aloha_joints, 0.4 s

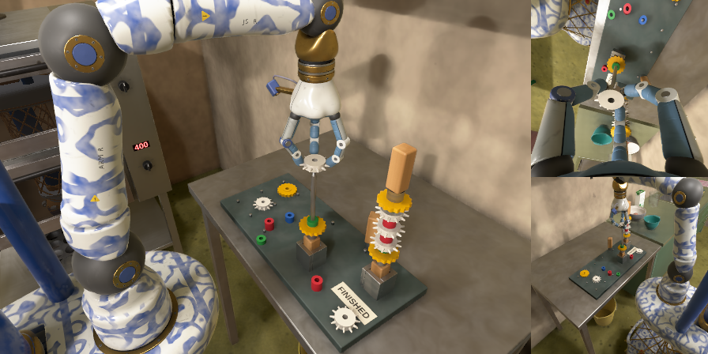R joints -19 7 -27 90 2 84 1, 451 -44 302, -1 -2 -100, 99 -16 -1, 38, tips 0 -30 147, 14 9 142, -29 18 147. Torso joints 570. Base. Camera 94 -488 661, 40 71 -58, 85 -52 -5
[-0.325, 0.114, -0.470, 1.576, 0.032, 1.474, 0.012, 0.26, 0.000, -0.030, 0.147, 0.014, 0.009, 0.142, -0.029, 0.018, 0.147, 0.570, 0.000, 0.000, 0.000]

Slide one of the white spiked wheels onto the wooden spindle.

[-0.326, 0.113, -0.466, 1.608, 0.031, 1.442, 0.007, 0.16, 0.000, -0.019, 0.143, 0.015, 0.009, 0.142, -0.019, 0.004, 0.142, 0.570, 0.000, 0.000, 0.000]
